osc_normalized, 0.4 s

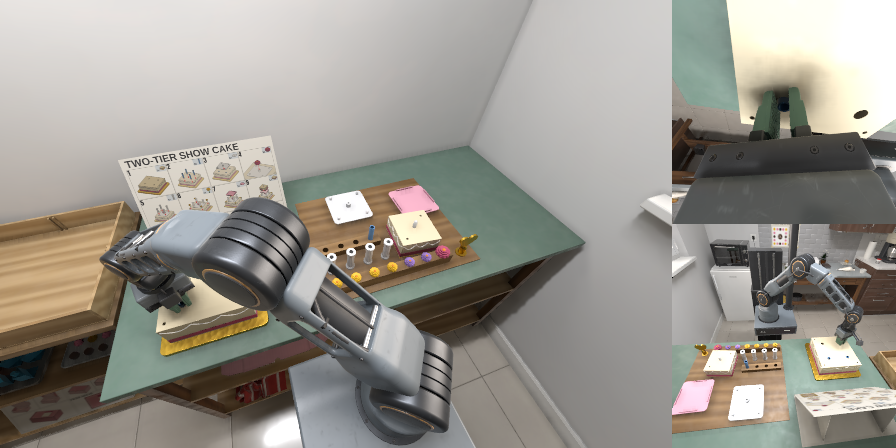R 389 406 100, 0 0 -100, 37 -93 0, 15. Base. Camera 14 141 683, 63 -21 -75, -32 -95 0

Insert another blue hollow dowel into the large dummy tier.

[0.001, 0.001, -0.002, 0.004, 0.013, 0.000, 0.32, 0.000, 0.000, 0.000]
